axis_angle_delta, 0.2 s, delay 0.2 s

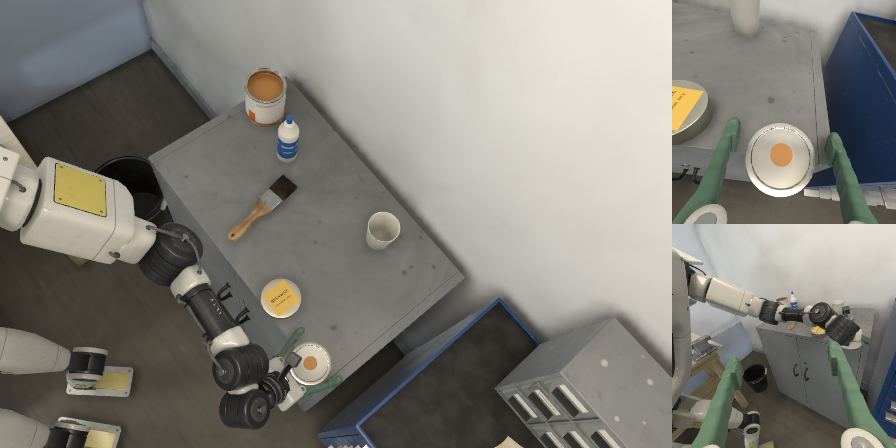R 390 -170 270, 12 96 -24, 99 -14 -4, 124. L 723 135 20, 55 55 -63, 70 -71 0, 124. Camera 630 -62 1309, 7 38 -92, 99 10 12

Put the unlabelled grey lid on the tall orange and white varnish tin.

right position: 0.0 0.0 0.0; rotation: -0.25 0.97 0.06 0.2
left position: -2.5 -2.5 -0.8; rotation: 0.83 0.34 0.44 0.1
